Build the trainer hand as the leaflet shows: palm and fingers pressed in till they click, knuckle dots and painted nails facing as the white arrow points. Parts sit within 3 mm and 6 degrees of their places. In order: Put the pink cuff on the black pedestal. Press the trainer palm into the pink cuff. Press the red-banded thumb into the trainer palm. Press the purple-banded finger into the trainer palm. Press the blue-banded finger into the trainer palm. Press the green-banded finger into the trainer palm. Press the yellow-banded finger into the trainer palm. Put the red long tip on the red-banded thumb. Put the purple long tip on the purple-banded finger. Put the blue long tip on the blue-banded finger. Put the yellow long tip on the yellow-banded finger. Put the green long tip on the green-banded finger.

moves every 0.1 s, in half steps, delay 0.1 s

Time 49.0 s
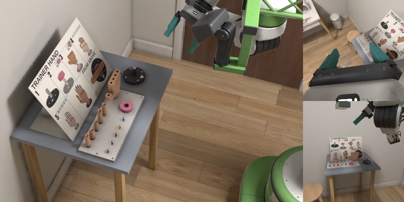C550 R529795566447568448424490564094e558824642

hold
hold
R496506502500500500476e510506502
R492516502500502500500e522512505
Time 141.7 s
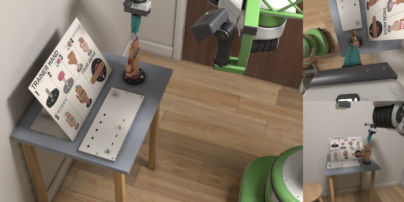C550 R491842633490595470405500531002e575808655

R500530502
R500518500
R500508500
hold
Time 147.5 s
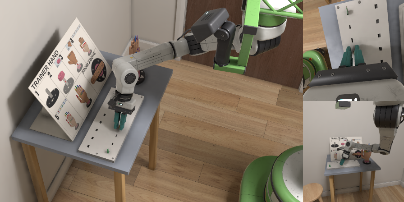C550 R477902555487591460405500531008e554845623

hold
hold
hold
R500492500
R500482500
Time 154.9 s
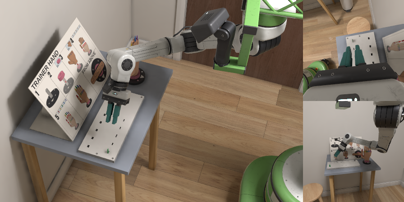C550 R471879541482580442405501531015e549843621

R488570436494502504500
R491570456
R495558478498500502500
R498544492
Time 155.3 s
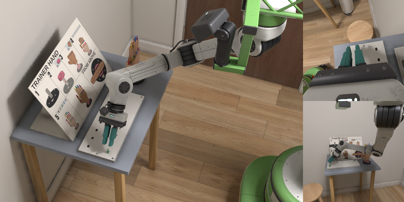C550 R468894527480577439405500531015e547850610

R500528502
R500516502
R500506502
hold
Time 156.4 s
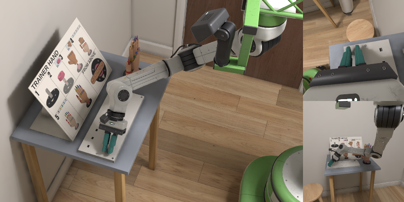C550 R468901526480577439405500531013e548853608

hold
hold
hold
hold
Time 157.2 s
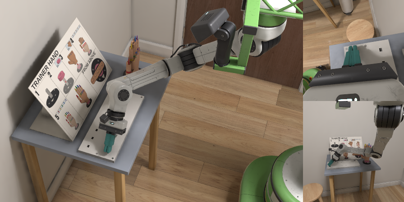C550 R468900526480577439405500531002e548853608

R502452508
R507436530
R512426552
R514424570
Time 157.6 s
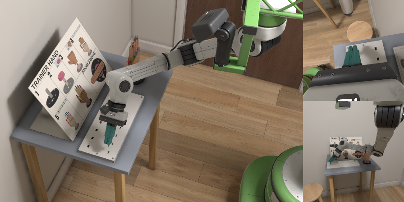C550 R469889530480577439405499531001e548850612

R518428579e527480549
R519434587e531482549
R519436589e531480547
R517440589
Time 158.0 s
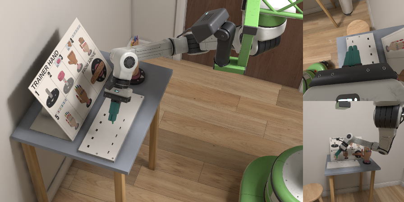C550 R472875547479577439405499531001e553845623

R519442591
R519444593
R519444593
R519446593
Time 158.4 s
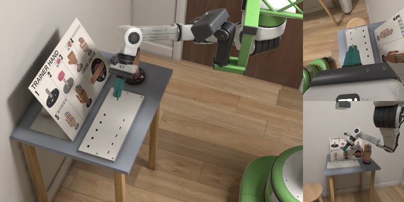C550 R476863566479577439405499531001e561840633

R519446593
R519448595
R519450595
R519452597
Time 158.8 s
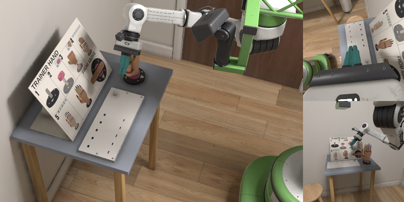C550 R480852586480576439405499531001e567834641

R521454597
R521456599
R521460599e519470521
R519466599
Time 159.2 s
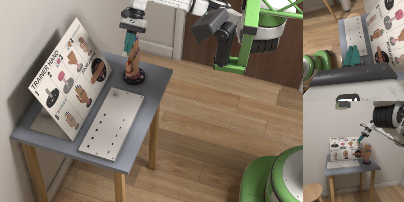C550 R485842607480576439405500531001e573826647

R519474597
R518494581
R512514558
R507528530
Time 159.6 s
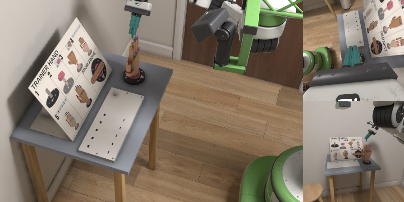C550 R488839625480576439405500531001e577821651

R504532510
R500528500
R500518500
R500508500
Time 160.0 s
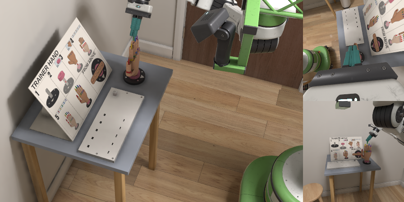C550 R489845628480576439405500531001e579823650

hold
hold
hold
R500506498
R498514498
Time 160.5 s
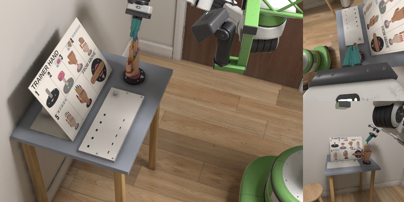C550 R489845628480577439405500531001e579824650

R496514498
R496508500
R498508502
R500512502
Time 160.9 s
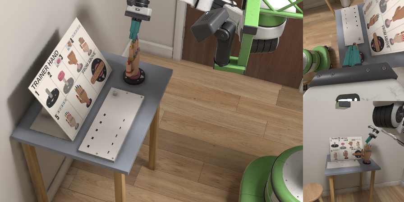C550 R488848628480577439405500531001e578825649

R500510500
hold
hold
hold
R500504498
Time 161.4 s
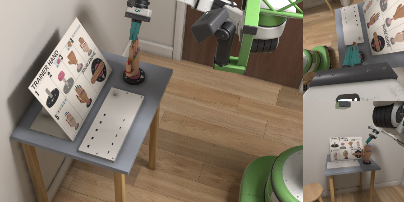C550 R488849628480577439405500531001e579825649

R500510498500500500513
hold
hold
hold
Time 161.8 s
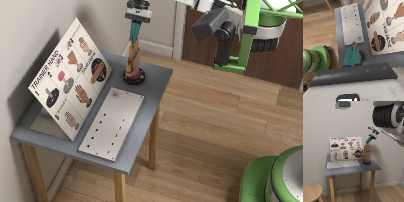C550 R488851628480577439405500531002e579826649

hold
hold
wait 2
R500492500
R502484500
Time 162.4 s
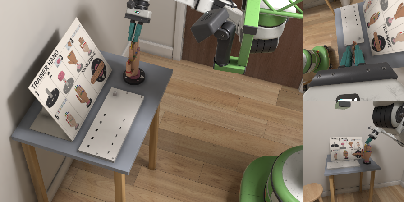C550 R488851627480577439405500531014e579826649

R504470500500504500500
R510456498500508500526
R530444495502518498500
R552442492504528498500
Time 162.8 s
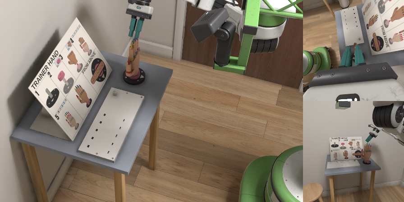C550 R490844627478577440406500535014e580824650

R568456490504534498500
R576476486502536498500
R576494486500534498500
R570506488500528500500
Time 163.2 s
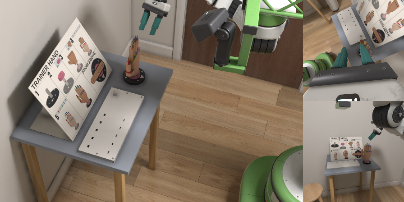C550 R504836625465579449418500557040e596826651

R554512490500520500500e559536476
R538512493500512500500
R524508497500506498500
R514506498500504498500
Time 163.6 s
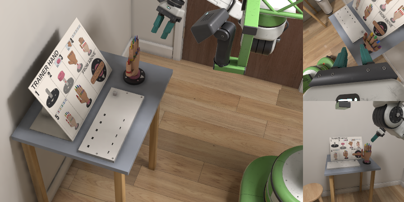C550 R515838623458579455426499568040e610833646

R506504498
hold
hold
hold
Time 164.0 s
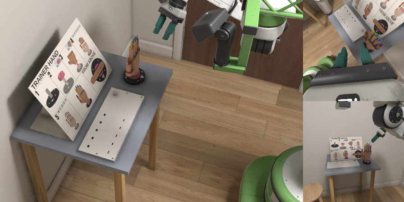C550 R516839623458579455427500569040e612834645

hold
hold
hold
hold
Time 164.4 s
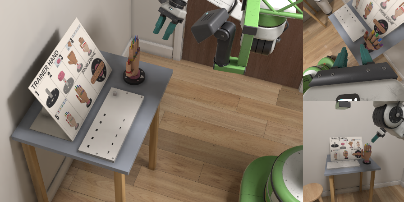C550 R516839623458579455427500568040e612834645

hold
hold
hold
hold
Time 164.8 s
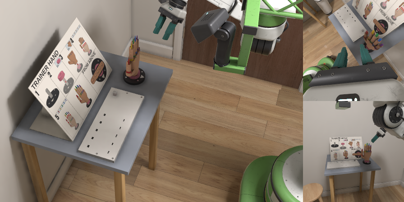C550 R516839623458579455427500568040e612834645

done
